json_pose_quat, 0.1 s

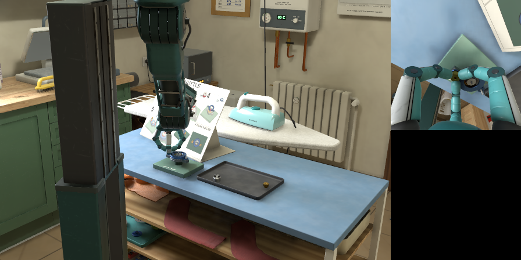R -1 476 58, 1 -1 -100, 93 -36 1, 14, tips 0 -16 135, 12 7 135, -13 8 135. Base. Camera 307 -1081 691, -13 94 -32, 99 14 1
{"arm": {"position": [-0.001, 0.476, 0.058], "rotation": [0.006, 0.824, 0.567, 0.000], "gripper": 0.014, "thumb": [0.000, -0.016, 0.135], "index": [0.012, 0.007, 0.135], "middle": [-0.013, 0.008, 0.135]}, "base": [0.000, 0.000, 0.000]}

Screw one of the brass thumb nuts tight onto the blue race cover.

{"arm": {"position": [-0.001, 0.477, 0.058], "rotation": [0.001, 0.935, 0.354, 0.001], "gripper": 0.000, "thumb": [0.000, -0.005, 0.128], "index": [-0.002, -0.001, 0.124], "middle": [0.001, 0.000, 0.124]}}
